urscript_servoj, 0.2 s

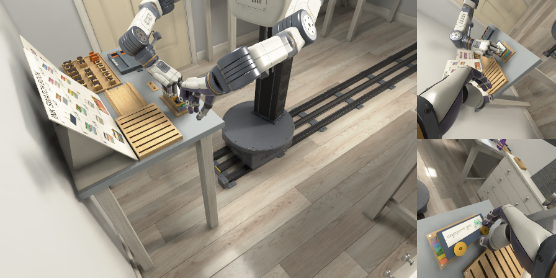R joints 81 4 -81 44 113 -78 -75, 617 51 869, 0 0 -100, -34 94 0, 27, tips 15 26 124, 24 68 125, 6 68 126, -10 40 66, -21 39 59. L joints 82 24 -34 26 86 -100 -106, 711 276 977, 27 -17 -95, 23 97 -10, 13, tips 15 -33 125, 24 -60 125, 7 -61 126, -10 -40 66, -21 -39 60. Torso joints 622. Base. Camera 1077 716 1467, -46 -51 -72, -69 72 -6
servoj([1.4154, 0.0743, -1.4162, 0.7749, 1.9784, -1.3569, -1.3012]) # right
rq_move(183) # right
set_thumb([0.015, 0.026, 0.124]) # right
set_index([0.024, 0.068, 0.125]) # right
set_middle([0.006, 0.068, 0.126]) # right
set_ring([-0.010, 0.040, 0.066]) # right
set_little([-0.021, 0.039, 0.059]) # right
servoj([1.4337, 0.4145, -0.6001, 0.4593, 1.4946, -1.7539, -1.8502]) # left
rq_move(220) # left
set_thumb([0.015, -0.033, 0.125]) # left
set_index([0.024, -0.060, 0.125]) # left
set_middle([0.007, -0.061, 0.126]) # left
set_ring([-0.010, -0.040, 0.066]) # left
set_little([-0.021, -0.039, 0.060]) # left
set_torso([0.622])
set_base([0.000, 0.000, 0.0000])

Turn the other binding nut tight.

servoj([1.4276, -0.0334, -1.3988, 0.5691, 1.9910, -1.5109, -1.5379]) # right
rq_move(182) # right
set_ring([-0.010, 0.040, 0.065]) # right
set_little([-0.022, 0.039, 0.059]) # right
servoj([1.4314, 0.4149, -0.5994, 0.4645, 1.4954, -1.7527, -1.8476]) # left
rq_move(219) # left
set_thumb([0.015, -0.032, 0.125]) # left
set_base([0.000, 0.000, 0.0001])
